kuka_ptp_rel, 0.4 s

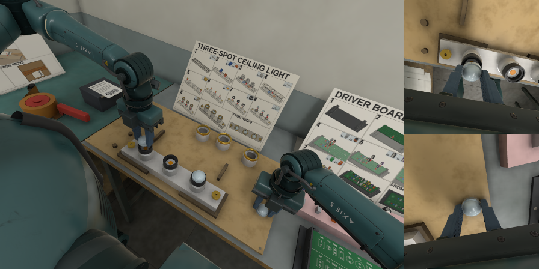R joints 87 64 -102 112 -97 77 -130, 408 -291 16, 0 0 -100, 0 -100 0, 34. L joints 105 34 -104 122 -83 79 -95, 353 94 110, 1 0 -100, -1 -100 0, 34. Torso joints 303. Base. Camera 87 -194 512, 66 28 -70, 49 -86 13

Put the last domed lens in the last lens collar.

R: GRIP(0.0)
L: PTP_REL {A1 -0.85, A2 -0.01, A3 -0.58, A4 0.06, A5 -1.18, A6 -0.55, A7 0.18}
L: GRIP(0.0)
